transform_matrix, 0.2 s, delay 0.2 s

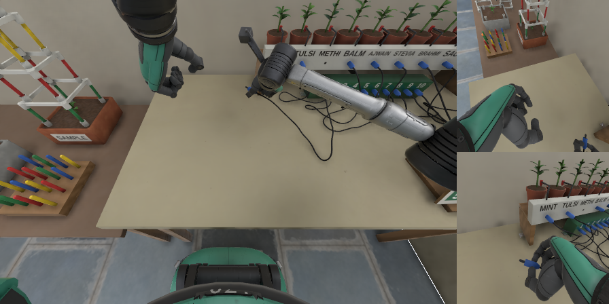R 644 -81 84, 31 40 -86, 75 -66 -3, 2, tips 18 34 106, 18 57 108, 6 45 62, -10 43 56, -22 42 51. L 499 86 223, 49 -47 -73, -4 -86 52, 14, tips 17 -26 107, 17 -68 107, 6 -43 74, -10 -40 66, -21 -39 60. Base. Head 0 43. Camera 171 0 409, 57 0 -82, 0 -100 0
right matrix: 0.577 0.753 0.315 0.644 0.641 -0.657 0.397 -0.081 0.506 -0.028 -0.862 0.084; gripper: 0.002; thumb: 0.018 0.034 0.106; index: 0.018 0.057 0.108; middle: 0.006 0.045 0.062; ring: -0.010 0.043 0.056; little: -0.022 0.042 0.051
left matrix: 0.869 -0.043 0.492 0.499 0.223 -0.855 -0.468 0.086 0.441 0.516 -0.734 0.223; gripper: 0.014; thumb: 0.017 -0.026 0.107; index: 0.017 -0.068 0.107; middle: 0.006 -0.043 0.074; ring: -0.010 -0.040 0.066; little: -0.021 -0.039 0.060
base: 0.000 0.000 0.000
head: 0.001 0.750

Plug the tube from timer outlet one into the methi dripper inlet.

right matrix: 0.738 0.559 0.378 0.652 0.461 -0.827 0.322 -0.161 0.492 -0.064 -0.868 0.131; gripper: 0.000; thumb: 0.018 0.044 0.101; index: 0.020 0.047 0.102; middle: 0.006 0.044 0.062; ring: -0.011 0.043 0.056
left matrix: 0.869 -0.042 0.492 0.499 0.223 -0.856 -0.467 0.086 0.441 0.516 -0.735 0.223; gripper: 0.015; middle: 0.006 -0.043 0.075
